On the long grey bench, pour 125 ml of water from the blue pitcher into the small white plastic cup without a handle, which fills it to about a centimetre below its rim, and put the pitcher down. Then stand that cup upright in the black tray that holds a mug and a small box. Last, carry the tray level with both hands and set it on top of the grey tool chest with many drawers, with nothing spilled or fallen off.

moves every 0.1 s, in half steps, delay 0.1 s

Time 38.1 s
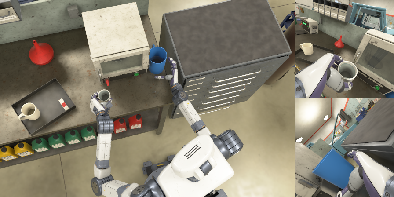C570 R536929451418507556556500583096t515473614i521621615m504621616r487622612l472615594e602931335 L456891390534564569590500456051t515488624i522422626m504422626r488428621l472427609e457913281

R502450424498494494500t500502502i500496503m500496503r500496503l500496503e581494488
R478448423495490486500t500504503i500494504m500495504r500495503e575486514
R454448425491486481500t500508505i500494504m500490507r500490506l500494504e557484536
R436448429488482475500t500509505i500495503m500495503r500496503
R429450433488480473500t500508504i500490506m500490505r500492505l499495503
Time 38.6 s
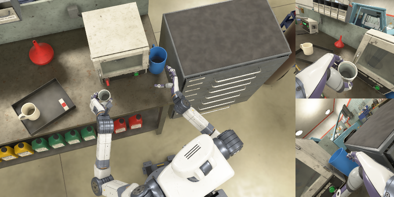C570 R532917431415519550551499586096t515481620i521614620m504614622r487613618l473606601e621929334 L456891390534564569590500456051t515488624i522422626m504422626r488428621l472427609e457913281

R425450433488478471500t500506503i500495503m500494503r500496503
R425450435488478471500t500509503i500491504m500490503r500490503l499497502e463486567
R425450437488480471500t500505502i500495502m500495501r500494501e445486566
R429454441488482473500t500509501i500491502m500495500r500490500l500498501e430488559
R438462448488484477500i500493501m500496500r500496500e427490546
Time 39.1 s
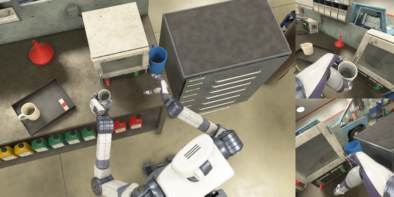C570 R514906414416544532535498594096t515492624i521603625m504603626r487603622l472599605e615926349 L456891390534564569590500456051t515488624i522422626m504422626r488428621l472427609e457912281

R449468458491486481500m500495500r500496500l500497502e435490537
R464476471493490486500t500503500i500497500m500495500r500496500
R476482478495492490500i500497500m500495500
R489492489t500508501m500499500
Rt500501500m500499500
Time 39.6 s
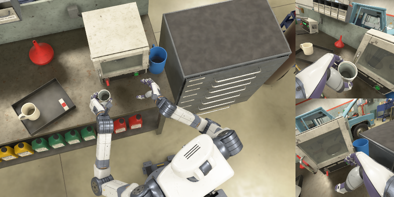C570 R503900405421557521526501597080t515499625i521594626m504595625r487595622l473594607e600924357 L456891390534564569590500456051t515488624i522422626m504422626r488428621l472427609e457913281

Rt500499500
Rm500499500
hold
B501500503
B504499513
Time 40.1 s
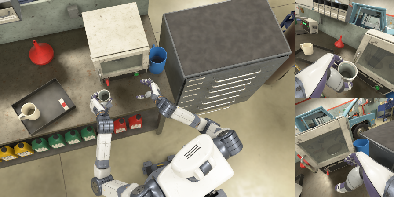C570 R503900405421557520525501597079t515500625i521594626m504595625r487595622l473594607e600924357 L456891390534564569590500456051t515488624i522422626m504422626r488428621l472427609e457913281

Lt502477496r500502500 B507497527
B511496541
B515495553
B517493563
R498500500 L498500500 B518491571
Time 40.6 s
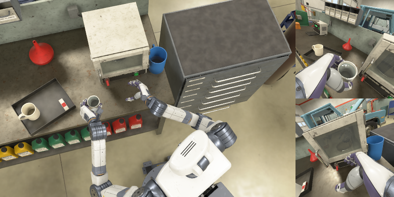C570 R485900401419557510512501599079t515500625i521594626m504595625r487595622l473594607e589924365 L440891380524564573595500469051t516488624i522422626m504422626r488428622l472427609e456913273

B519491574
B519490576
B517488574
B515488569
B513490562
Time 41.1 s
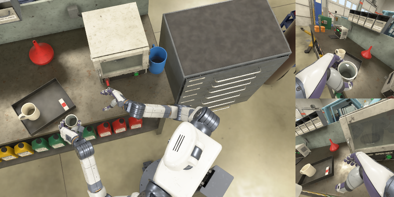C570 R452900386419557487485501599079t515500625i521594626m504595625r487595622l473594607e562924380 L415891353504564576600500496051t516488624i522422626m504422626r488428622l472427609e459913255

B510491552
Lt500478497 B507493541
B504495528
B501498513
hold
